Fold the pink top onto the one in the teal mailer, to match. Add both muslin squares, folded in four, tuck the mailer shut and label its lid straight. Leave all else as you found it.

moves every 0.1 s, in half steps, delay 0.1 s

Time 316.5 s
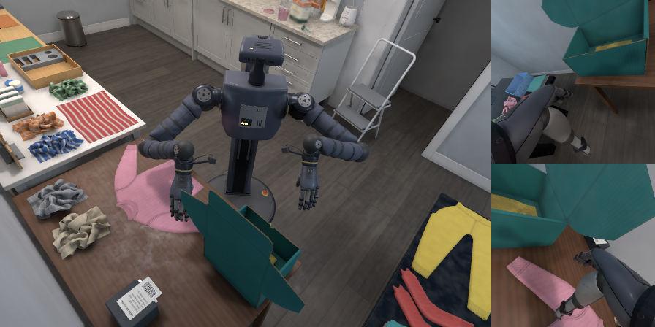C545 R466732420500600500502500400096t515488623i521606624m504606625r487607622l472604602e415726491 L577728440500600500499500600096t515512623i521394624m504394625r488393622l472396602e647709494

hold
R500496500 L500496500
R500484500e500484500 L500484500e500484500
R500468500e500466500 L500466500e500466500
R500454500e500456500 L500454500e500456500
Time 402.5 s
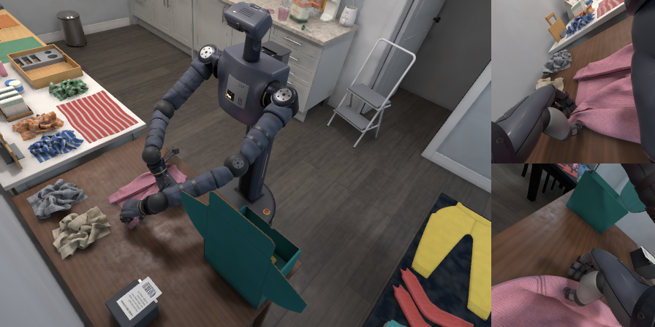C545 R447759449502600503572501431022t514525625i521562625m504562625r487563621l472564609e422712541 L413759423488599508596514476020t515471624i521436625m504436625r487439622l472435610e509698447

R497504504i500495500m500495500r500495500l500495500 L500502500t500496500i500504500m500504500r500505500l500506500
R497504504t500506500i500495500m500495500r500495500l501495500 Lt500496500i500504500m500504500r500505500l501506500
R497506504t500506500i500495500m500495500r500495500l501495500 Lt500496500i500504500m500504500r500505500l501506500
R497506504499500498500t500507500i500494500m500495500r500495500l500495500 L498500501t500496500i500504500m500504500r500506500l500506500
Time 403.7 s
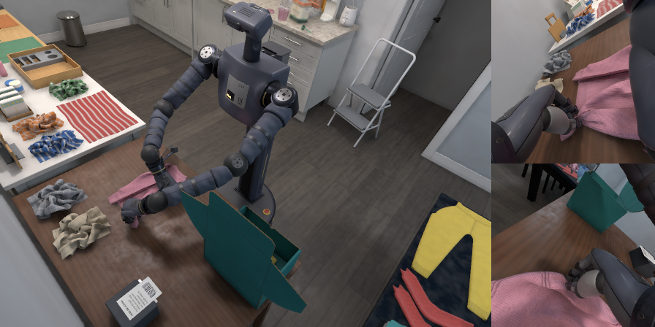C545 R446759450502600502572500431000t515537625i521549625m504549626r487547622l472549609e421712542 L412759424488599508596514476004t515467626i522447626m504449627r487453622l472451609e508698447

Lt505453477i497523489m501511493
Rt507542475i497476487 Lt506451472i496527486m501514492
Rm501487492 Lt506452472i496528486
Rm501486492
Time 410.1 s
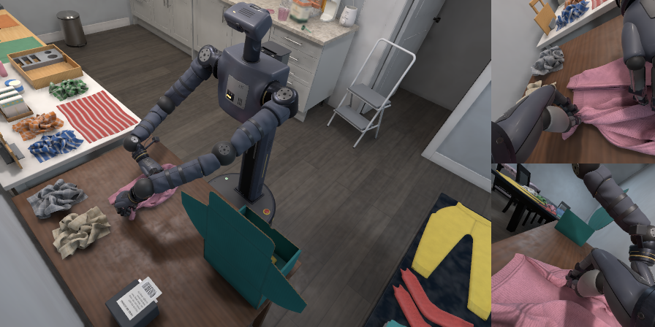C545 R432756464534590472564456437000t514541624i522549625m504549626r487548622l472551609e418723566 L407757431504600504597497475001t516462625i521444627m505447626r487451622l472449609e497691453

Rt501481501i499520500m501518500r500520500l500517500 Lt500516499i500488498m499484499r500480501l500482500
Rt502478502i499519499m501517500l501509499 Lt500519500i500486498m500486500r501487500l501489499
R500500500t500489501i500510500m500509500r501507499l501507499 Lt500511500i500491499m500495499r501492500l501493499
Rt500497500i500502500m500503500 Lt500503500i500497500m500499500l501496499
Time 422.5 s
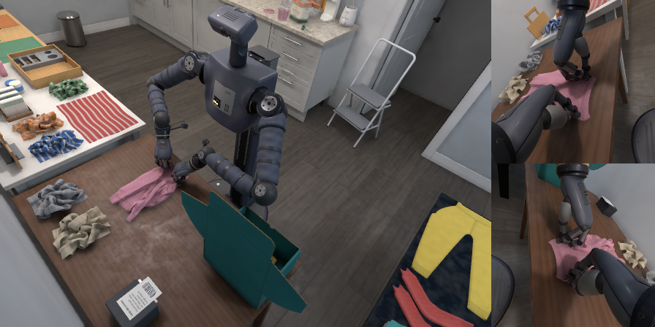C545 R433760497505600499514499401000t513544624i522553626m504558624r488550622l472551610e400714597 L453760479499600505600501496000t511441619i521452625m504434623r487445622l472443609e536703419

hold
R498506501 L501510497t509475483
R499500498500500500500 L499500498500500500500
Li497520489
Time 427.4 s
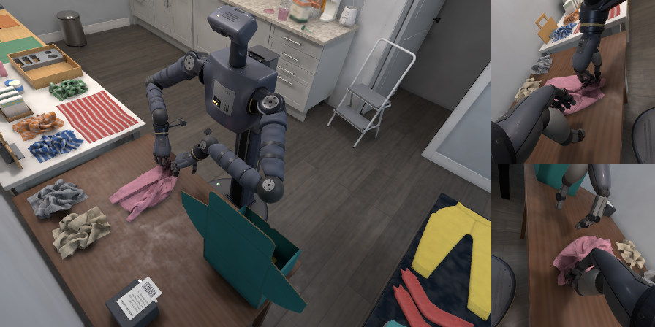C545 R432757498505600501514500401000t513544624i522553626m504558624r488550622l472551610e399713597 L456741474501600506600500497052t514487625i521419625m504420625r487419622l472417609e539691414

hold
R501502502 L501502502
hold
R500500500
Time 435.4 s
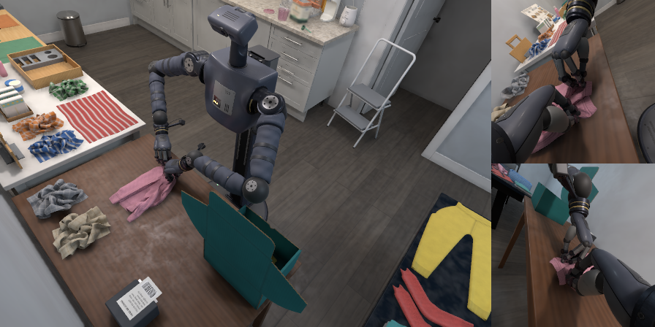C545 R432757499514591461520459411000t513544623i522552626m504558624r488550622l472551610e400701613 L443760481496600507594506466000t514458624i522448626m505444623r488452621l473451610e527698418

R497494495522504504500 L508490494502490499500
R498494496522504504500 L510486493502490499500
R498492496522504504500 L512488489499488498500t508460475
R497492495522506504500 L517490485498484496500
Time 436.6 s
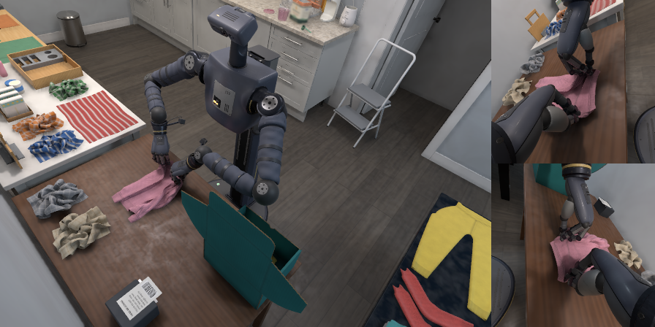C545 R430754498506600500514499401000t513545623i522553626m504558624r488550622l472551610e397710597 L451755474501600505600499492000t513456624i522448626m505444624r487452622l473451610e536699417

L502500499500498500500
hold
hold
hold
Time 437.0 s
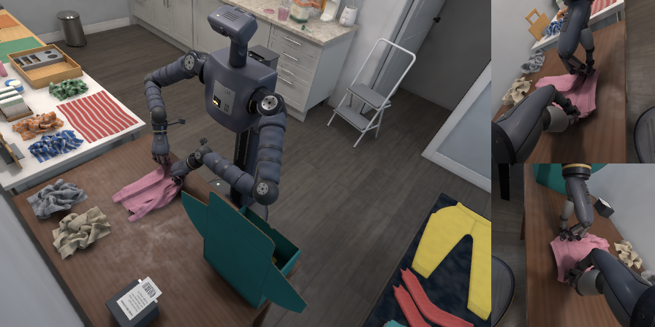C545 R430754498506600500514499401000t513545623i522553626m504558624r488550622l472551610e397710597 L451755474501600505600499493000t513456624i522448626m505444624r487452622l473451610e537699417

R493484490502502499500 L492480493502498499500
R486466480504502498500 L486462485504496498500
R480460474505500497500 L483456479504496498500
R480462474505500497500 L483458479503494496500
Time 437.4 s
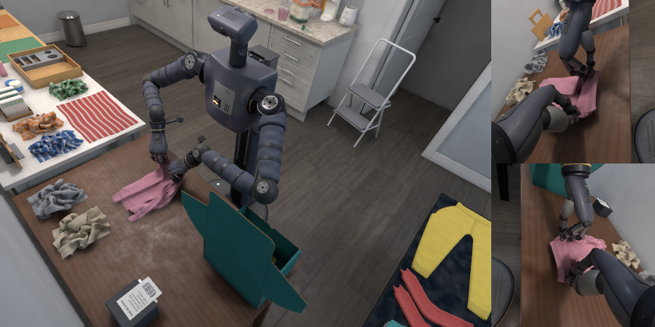C545 R428748495507600502514501401000t513545623i522553626m504558624r488550622l472551610e395709592 L449748472502600507600499495000t513456624i522448626m505444624r487452622l473451610e535695416

R480466474504500496500 L482464478504496496500e485466488
R478470475504500496500 L480470479506498495500
R476472474506500495500 L478474475506500495500
R476474474506500495500 L477474476506500495500
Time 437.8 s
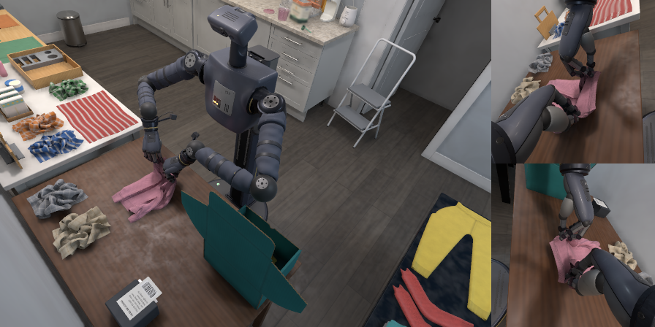C545 R423742489511599506514505401000t513545623i522553626m504558624r488550622l472551610e392708585 L445741467505599511600495497000t513456624i522448626m505444624r487452622l473451610e532689413

R476474474504500496500 L478474475504500496500
R478476473504500496500 L479474477504500496500
R474480471506500495500 L478480473506500495500
R472484467508500494500 L474486471508500494500
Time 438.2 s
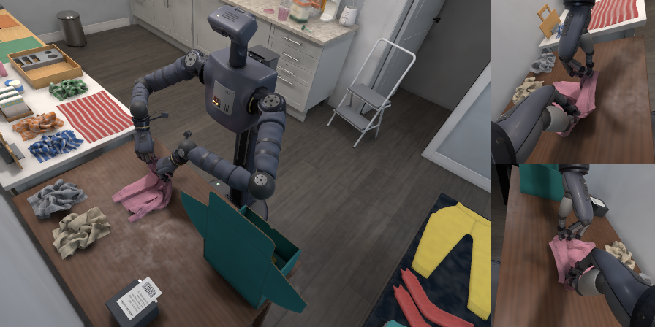C545 R418736483515598510514508401000t513545623i522553626m504558624r488550622l472551610e389707577 L440736462509598515600491496000t513456624i522448626m505444624r487452622l473451610e530685412

R469488466508502494500 L473488469508500494500
R469490466508502494500 L471488470508500494500
R469488466508500494500 L473488469508500494500
R469490466508500494500 L473490469507500492500
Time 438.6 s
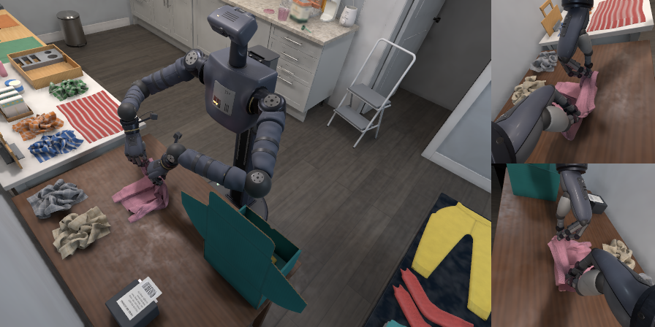C545 R411734476520597517514514402000t513545623i522553626m504558624r488550622l472551610e388705568 L434734455514597522599486495000t513456624i522448626m505444624r487452622l473451610e526683413

R469498466508500494500 L472498467507500492500
R469506466510500493500 L470506468510500493500
R469510466509500491500 L472510467510500493500
R469508466509500491500 L472510467507500492500
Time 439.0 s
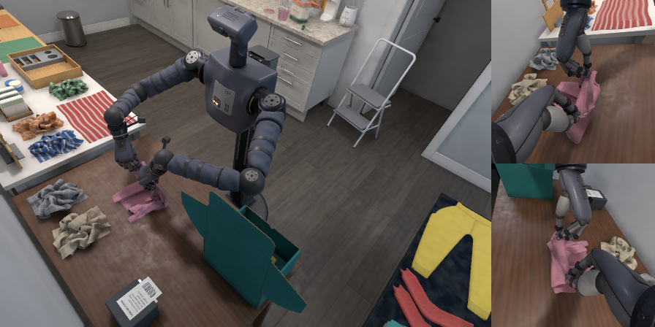C545 R405734469526594523516520403000t513545623i522553626m504558624r488550622l472551610e388704558 L428734448520594528598481494000t513456624i522448626m505444624r487452622l473451610e520683414

R469508466508500494500 L470508468507498492500
R469510466508500494500 L471510470509498491500e465498511
R473516469508500494500 L475516472508500494500
R476522474508500494500 L478520473506500495500
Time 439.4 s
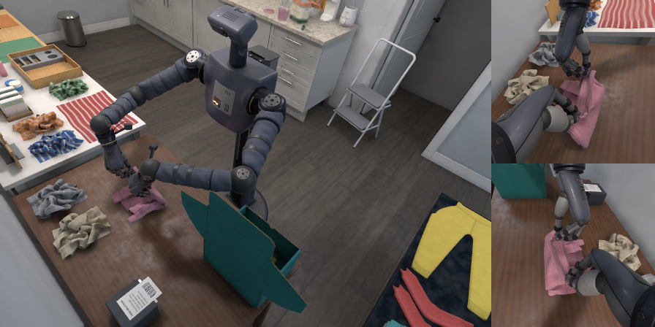C545 R399736463530591529517525405000t513545623i522553626m504558624r488550622l472551610e389702550 L423736443525591533597476494000t513456624i522448626m505444624r487452622l473451610e514684416

R478524475506500495500 L479524477506500495500
R478522475506502495500 L479524477506500495500
R476522474506502495500 L479524477506500495500
R477524476506500495500 L479524477506500495500
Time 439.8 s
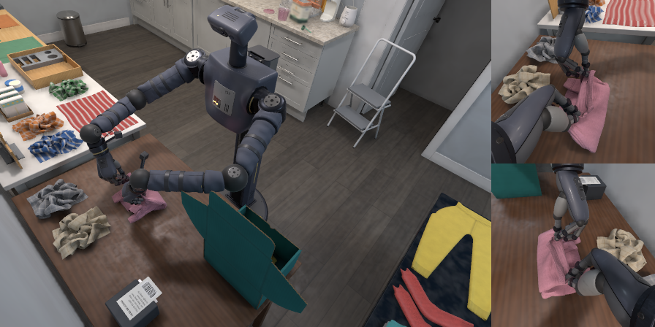C545 R394742457536587534518529406000t513545623i522553626m504558624r488550622l472551610e392700538 L418742437529587539595471492000t513456624i522448626m505444624r487452622l473451610e505686420

R480530479506500495500 L482530478505500493500
R483534479507500496500 L484534481505500493500
R484536481507500496500 L485536483506500495500
R485534483504500496500 L486534485506500495500
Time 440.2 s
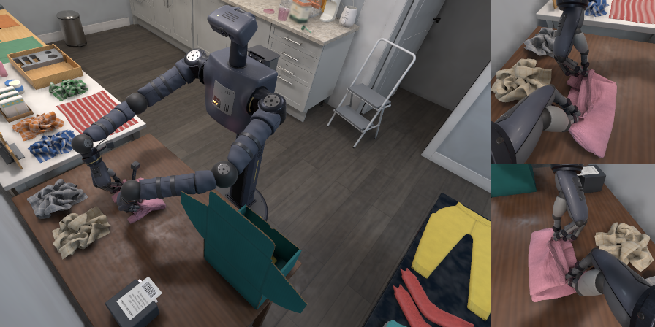C545 R390748453539584538519533408000t513545623i522553626m504558624r488550622l472551610e395698530 L414748433533584542594468490000t513456624i522448626m505443624r487452622l473451610e498688425

R491522491503500496500 L493522490
hold
L500500500
hold
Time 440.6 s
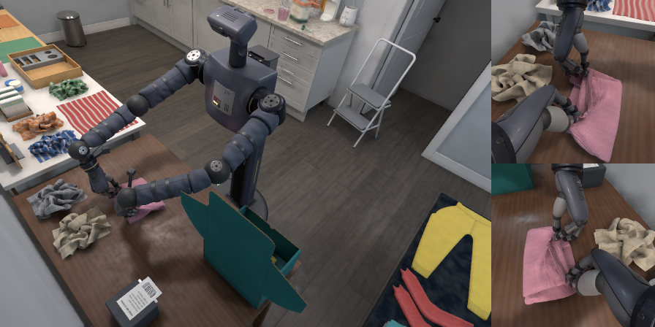C545 R389751451541582540520534408000t513545623i522553626m504558624r488550622l472551610e399696523 L413751432535583544593466489000t513456624i522448626m505443624r487452622l473451610e492690430

hold
hold
R505484506496500504500 L507482505496500504500
R512466514491500509500 L514464515492500506500
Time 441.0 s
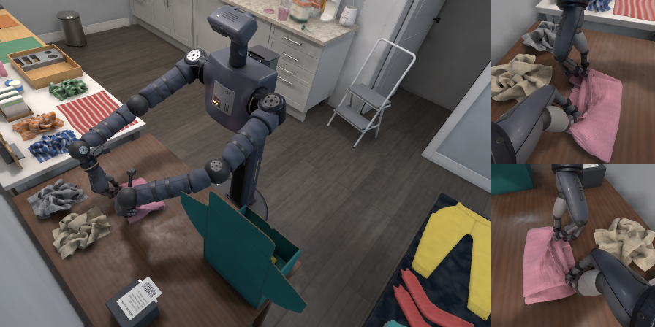C545 R389750451540583539520533408000t513545623i522553626m504558624r488550622l472551610e397697525 L413750432534583543594467490000t513456624i522448626m505443624r487452622l473451610e494689428

R517458521489500510500 L517458521489500510500e554484460
R520458521489502510500 L518458522489500510500e547480465
R523460529489502510500 L524460526491500509500e553480467
R531462536490500507500 L531462534491500509500
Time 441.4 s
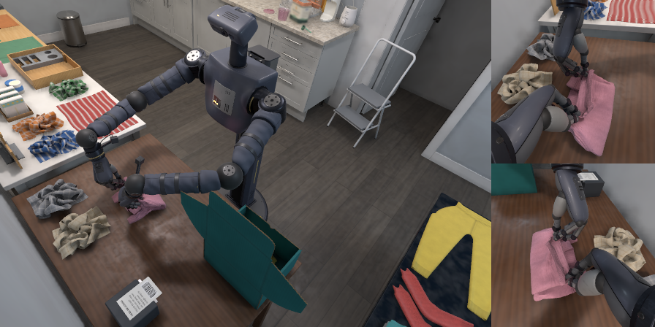C545 R392743455533589532517528406000t513545623i522553626m504558624r488550622l472551610e393700536 L416742436529588537596472492000t513456624i522448626m505443624r487452622l473451610e503687422

R539462541490498507500e479506564 L535464538491500509500
R540462543491500509500 L536462540491500509500
R541472546489500510500 L540470543489500510500
R545482549488500511500 L541480546488500511500
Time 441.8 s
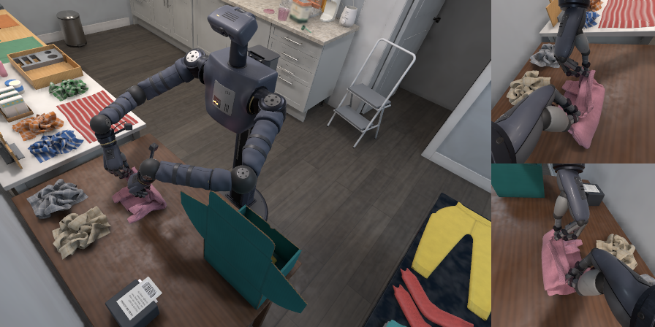C545 R400735464527593525515522404000t513545623i522553626m504558624r488550622l472551610e388702550 L424735444522593530598479494000t513456624i522448626m505443624r487452622l473451610e514683416

R546484551486500512500 L542486548486500512500
R545486549488500511500 L542488548488500511500
R540496545489498510500 L538496544489502510500
R534508537490498507500 L531508536490502507500
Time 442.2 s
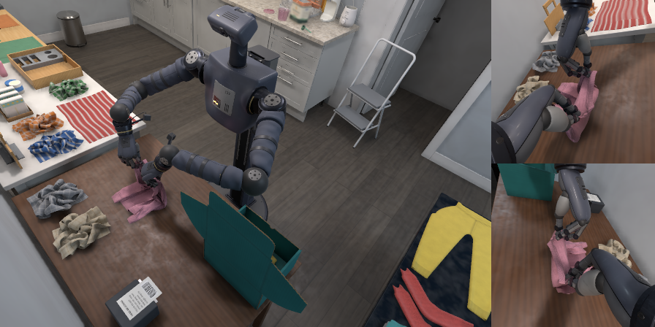C545 R410732475517597515514513402000t513545623i522553626m504558624r488550622l472551610e387704567 L433732454513597520599488496000t513456624i522448626m505443624r487452622l473451610e525681412

R531514534492500506500 L529514530492500506500
R531514534494500505500 L527514531494500505500e519504497
R533514535494500505500 L527514531494500505500
R531516536492500506500 L529514530492500506500
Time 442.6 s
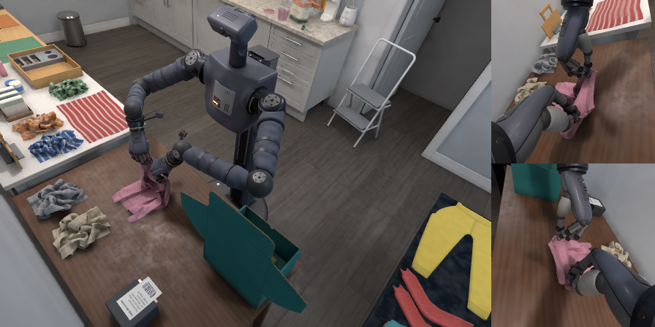C545 R417735482513599509513507401000t513545623i522553626m504558624r488550622l472551610e389706577 L439735461508599514600492496000t512456624i522448626m505443624r487452622l473451610e529683412

R532526537492500506500 L531526534493500508500
R532536537493500508500 L531538536493500508500
R535542538491500509500 L531544536490500507500
R534544537492500506500 L530544532492500506500
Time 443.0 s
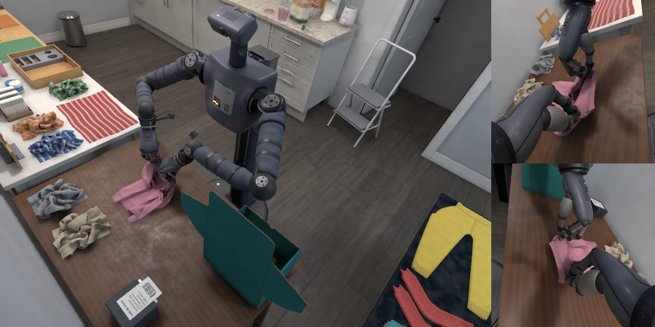C545 R423741489507600504513503401000t513545623i522553626m504558624r488550622l472551610e391707585 L445741467503600509600497497000t512455624i522448626m505443624r487452622l473451610e532687413

R530548532496500504500 L525546528496500504500
R522550525 L520548521
R520550521 L519552520
R517548521 L515548517e505524511
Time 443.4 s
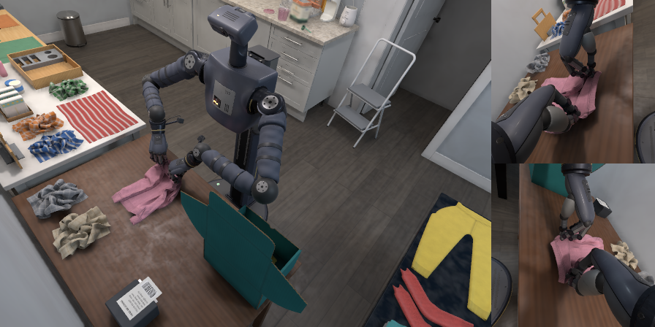C545 R430753496504600501513500401000t513545623i522553626m504558624r488550622l472551610e396710595 L450753473500600506600500497000t512455624i522448626m505443624r487452622l473451610e536697416

R511528512 L510528511
R503510505
hold
R500500500
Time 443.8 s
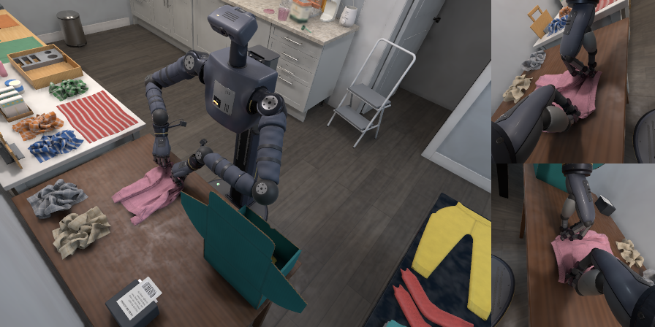C545 R431757498504600501513500401000t513545623i522553626m504558624r488550622l472551610e398711597 L452757475500600506600500497000t512455624i522448626m505443624r487452622l473451610e536699417

L500500500
hold
R502502499499500498500t507533480i497477489m500493497r499502500l500503500 L503504501t507466480i497523489m500507497r500498501l499497500
R504508500t504510494i498495497m500504500r499509500l498511501 L504512500t505489494i499504497m499496500r500491501l498489501
R504508503t502481501i499517499m500515501r500520501l499520501 L504512500497502499500t503519501i499482500m499484501r499475501l498476501
R501504502t503470502i500523499m500516501r500523500l500521500 L504506498t503530501i499477500m500484501r499473500l499475500
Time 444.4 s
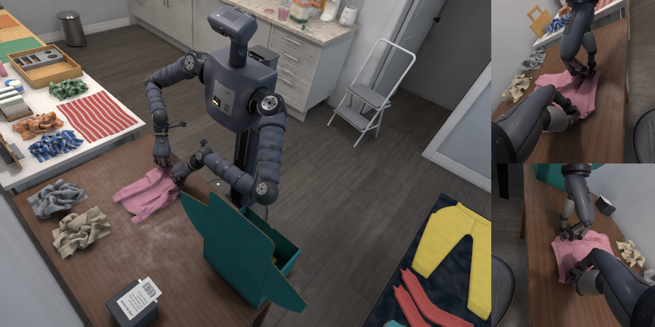C545 R432758498505600500513500401000t512545622i521554626m504561624r487555622l471558610e398712597 L452758475500600506600500497000t512455623i522447626m504440624r487447622l471444610e536700417

Rt504467502i500523499m500516501r501516499l501515499 L502502499500500500500t504533501i499478499m500482501r501480499l501482499
Rt501483500m500508500r500510499l501510499 Lt501517500i500486499m500491501r501491499
Rt500496500i500504500m500503500r500506500l501506499 Lt500504500i500492499l502496499
R498500501
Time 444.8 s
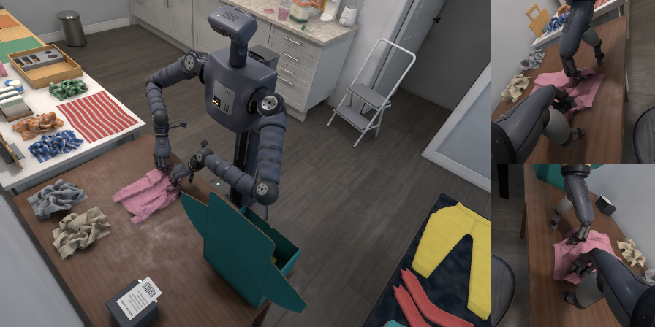C545 R431758498505600500513500401049t516514624i521578625m504578625r487576622l472578610e398712597 L453759475501600505600500496048t516486624i521423625m504422625r488423622l472422610e537700417

L502500499i500500501
Li500502500l500499500
R498488501 L501488497i500502500
R496468502 L502466495
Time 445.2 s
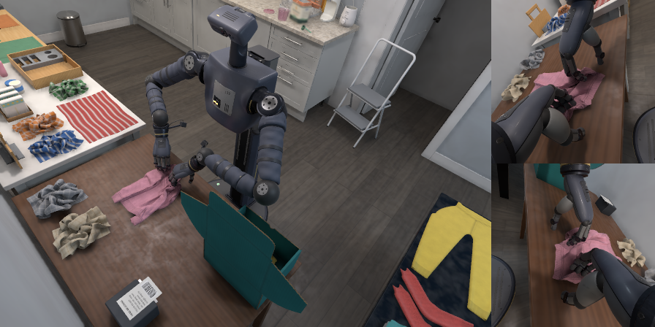C545 R431758498505600500513500401047t515516625i521578625m504578625r487578622l472580609e398711597 L453758474501600505600500496048t515484624i521422625m504422625r488422622l473420609e537699417

R496452500 L503450492
R495446498 L505448493m500501500
R491448491 L503450474498498501500
R487454478501502502500 L500456442498496501500
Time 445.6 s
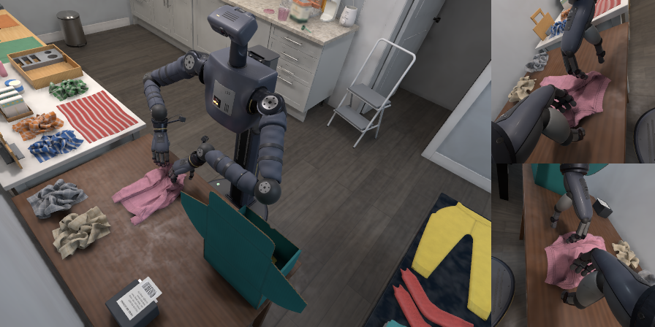C545 R430749498505600500513499401047t515516625i521578625m504578625r487578622l472580609e396708597 L453750473500600505600500496047t515484624i521422625m504422626r488422622l473420609e538695415

R483458466499504503500 L498458420497496499500
R481460463499506503500 L497460414497494499500
R480460465500506504500 L495460415497494499500e534450487
R481460467500506504500 L497460414496494500500e531452491
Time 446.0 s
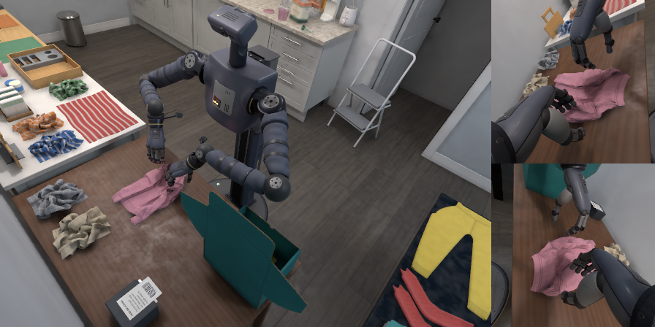C545 R426739491503600500510500400047t515516625i521578625m504578625r487578622l472580609e392708587 L453739456500600503600500500047t515484624i521422625m504422626r488422622l473420609e546683411

R480460465499506503500 L497458414496494500500
R480460465499506503500 L498460416496494500500
R485470474 L498470434
R494486488501502502500 L500486469
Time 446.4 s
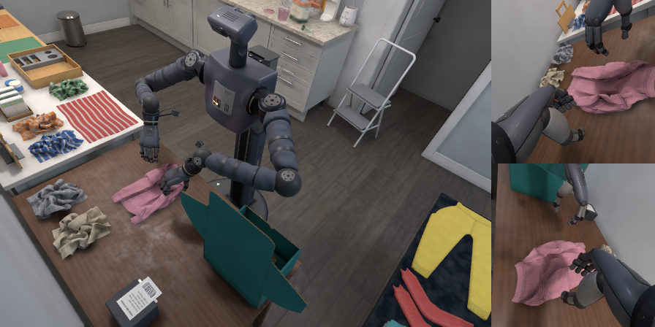C545 R422731485501600499506499400047t515516625i521578625m504578625r487578622l472580609e390708579 L452731439500600500600500504047t515484624i521422625m504422626r488422622l473420609e551676410

L499496494
hold
hold
hold
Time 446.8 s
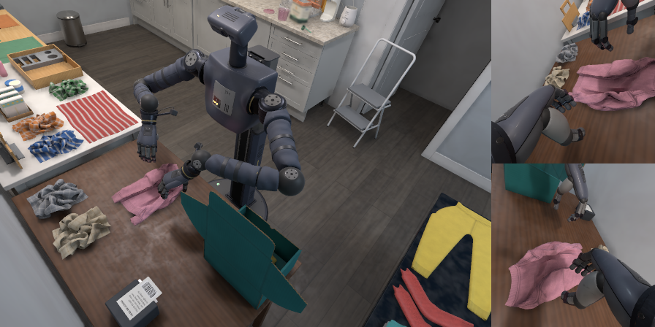C545 R421729483500600500505500400047t515516625i521578625m504578625r487578622l472580609e390707577 L452729435500600500600500504047t515484624i521422625m504422626r488422622l473420609e552675410

R500508464500488500500 L498512505501510502500
R500518428502478499500 L495522512503522501500
R500522411502472499500 L492528511503528501500
R500522411502472499500 L492528511503528501500
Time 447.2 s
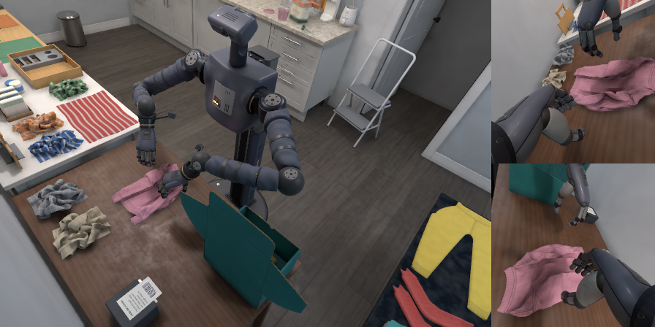C545 R421732473501600501516501401047t515516625i521578625m504578625r487578622l472580609e390709565 L451732437500600501600500494047t515484624i521422625m504422626r488422622l473420609e551676411

R499520413502472499500 L493526513504526503500
R500518415502472499500 L494522514504526503500
R500518415502474499500 L495524512501528502500
R500520415500474500500 L493526513501528502500
